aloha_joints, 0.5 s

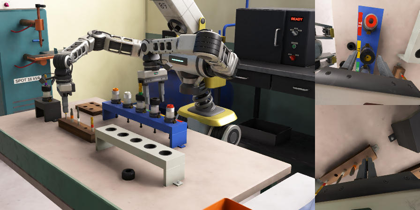R joints 107 37 -117 76 -72 78 -129, 536 -244 79, 0 0 -100, -30 -95 0, 5. L joints 116 28 -98 123 -69 89 -3, 311 85 153, 1 12 -99, 100 -8 0, 57. Torso joints 346. Base. Camera 1236 1234 561, -61 -74 -28, -77 63 0
[2.019, 0.495, -1.714, 2.139, -1.204, 1.553, -0.057, 0.52, 1.866, 0.642, -2.041, 1.322, -1.263, 1.357, -2.248, 0.04, 0.346, 0.000, 0.000, 0.000]

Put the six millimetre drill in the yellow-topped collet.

[2.036, 0.497, -1.696, 2.127, -1.177, 1.572, -0.063, 0.52, 1.988, 0.631, -2.022, 1.354, -1.199, 1.462, -2.212, 0.00, 0.347, 0.000, 0.000, 0.000]
